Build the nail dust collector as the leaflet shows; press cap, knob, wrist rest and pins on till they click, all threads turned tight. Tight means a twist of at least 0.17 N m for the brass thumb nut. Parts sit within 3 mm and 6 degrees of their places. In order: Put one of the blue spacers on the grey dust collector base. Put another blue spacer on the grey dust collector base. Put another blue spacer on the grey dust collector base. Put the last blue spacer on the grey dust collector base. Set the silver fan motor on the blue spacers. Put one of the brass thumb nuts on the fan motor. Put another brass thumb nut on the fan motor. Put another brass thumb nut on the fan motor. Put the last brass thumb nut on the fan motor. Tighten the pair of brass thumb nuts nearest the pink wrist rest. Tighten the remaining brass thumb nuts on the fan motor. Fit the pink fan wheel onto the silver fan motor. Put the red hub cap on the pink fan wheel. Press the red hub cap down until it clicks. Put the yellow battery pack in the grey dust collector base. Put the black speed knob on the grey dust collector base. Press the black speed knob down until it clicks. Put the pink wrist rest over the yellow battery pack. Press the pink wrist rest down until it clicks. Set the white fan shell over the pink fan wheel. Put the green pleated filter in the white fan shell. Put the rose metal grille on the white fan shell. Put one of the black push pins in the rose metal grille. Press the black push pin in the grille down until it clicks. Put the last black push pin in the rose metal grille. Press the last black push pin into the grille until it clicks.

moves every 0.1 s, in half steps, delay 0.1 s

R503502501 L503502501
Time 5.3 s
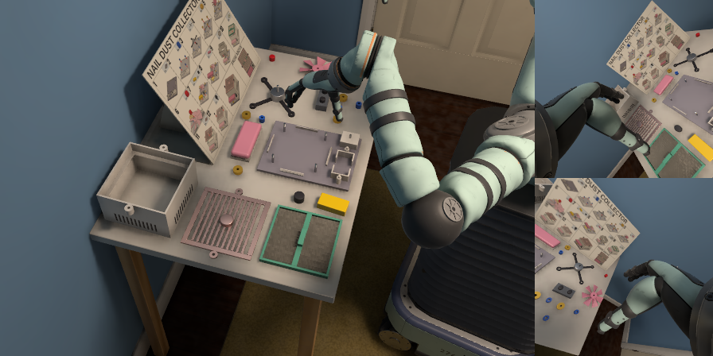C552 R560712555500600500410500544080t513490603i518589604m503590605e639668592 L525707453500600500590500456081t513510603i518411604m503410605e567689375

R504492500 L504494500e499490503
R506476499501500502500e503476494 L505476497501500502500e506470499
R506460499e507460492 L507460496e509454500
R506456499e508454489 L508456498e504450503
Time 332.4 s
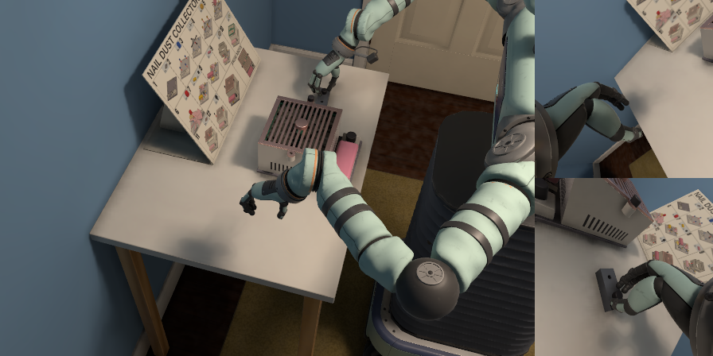C552 R540783548500600499410500457019t513524604i520555605m505556605e621714592 L502749420501600500597499475045t513489605i520432606m506432605e563699350

Ri500495500m500495500
Rt499503500i500495500m500495500
Rt499498500i500495500m500495500
Ri500501500m500497500
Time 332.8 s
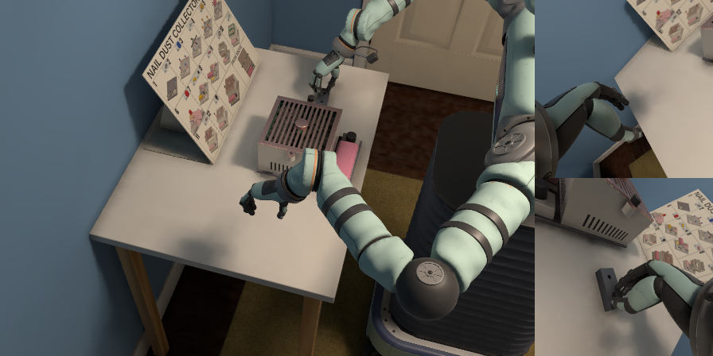C552 R540783548500600499410500457011t513526604i520550606m505550605e621714592 L502749420501600500597499475045t513489605i520432606m506432605e563699350

Rt501504499i500499499m500499499
Rt501510498i499497499m500499499
hold
Rt501506499i499497499
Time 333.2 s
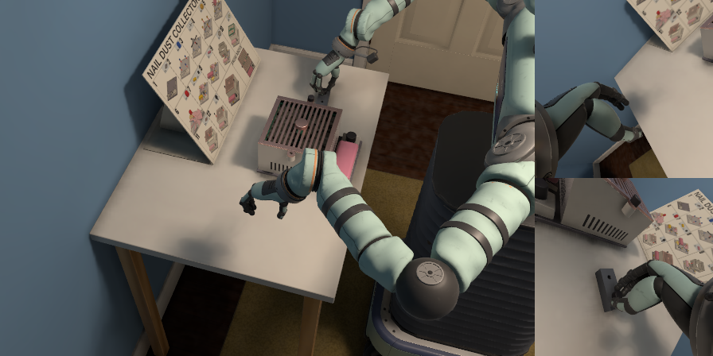C552 R540783548500600499410500457010t513526604i520549605m505549605e621714592 L502749420501600500597499475045t513489605i520432606m506432605e563699350

Rt501506498i499496498m500497498
hold
hold
Rt500507498
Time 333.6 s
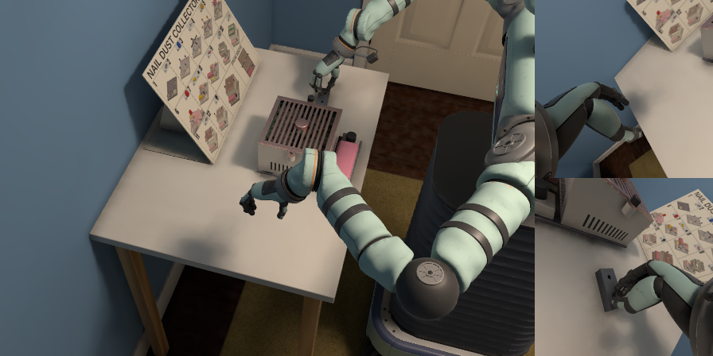C552 R540783548500600499410500457009t513527604i520549605m505549605e621714592 L502749420501600500597499475045t513489605i520432606m506432605e563699350

R502498499
R502480499
R502458499t501508498
R500428496
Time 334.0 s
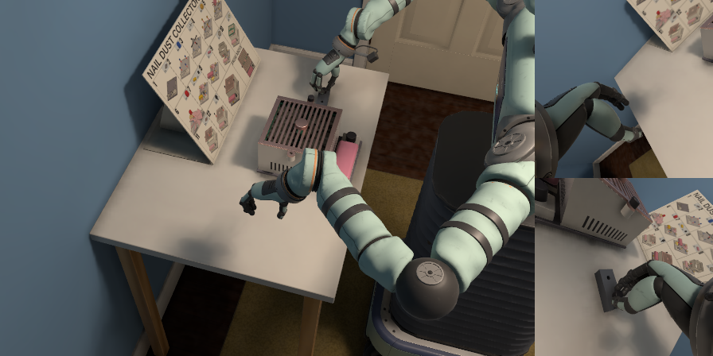C552 R540781548500600499410500457009t513527604i520549605m505549605e621713593 L502749420501600500597499475045t513489605i520432606m506432605e563699350

R499404489
R492400468t501508498i499495499
R484412445t501509498m500496499
R475438420t501509497
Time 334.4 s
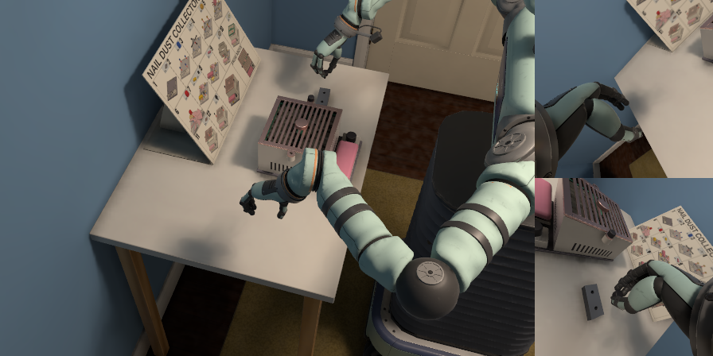C552 R540765546500600499410499457009t513527604i520549605m505549605e620703594 L502749420501600500597499475045t513489605i520432606m506432605e563699350

R470462403i499494498
R468476395
R467482393
R467484393
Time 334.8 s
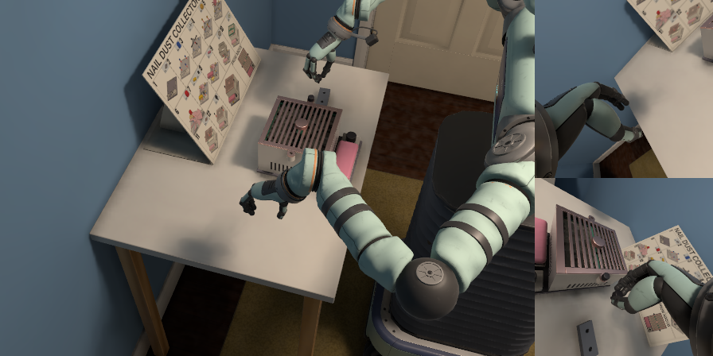C552 R533752525500600499410500457008t513528604i520549605m506549605e605703588 L502749420501600500597499475045t513489605i520432606m506432605e563699350

R467486393
R467486393
R468486395e425488420
R468488395e433488414
